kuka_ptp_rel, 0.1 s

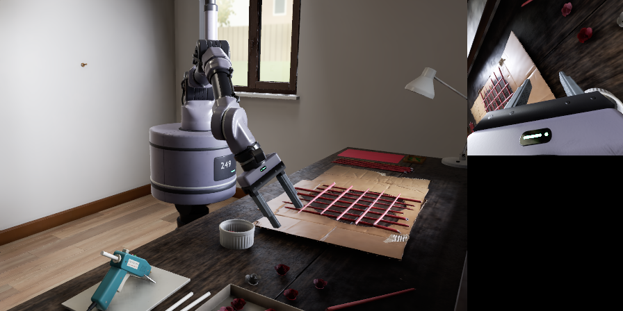R joints 45 67 60 27 59 -62, 587 -358 850, 49 26 -83, -32 -83 -45, 69. Torso joints 124. Camera 990 -1205 1200, -54 81 -22, 83 56 1

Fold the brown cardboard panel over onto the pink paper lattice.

PTP_REL {A1 -0.04, A2 1.53, A3 -0.94, A4 4.73, A5 0.94, A6 -3.82}
GRIP(73.6)
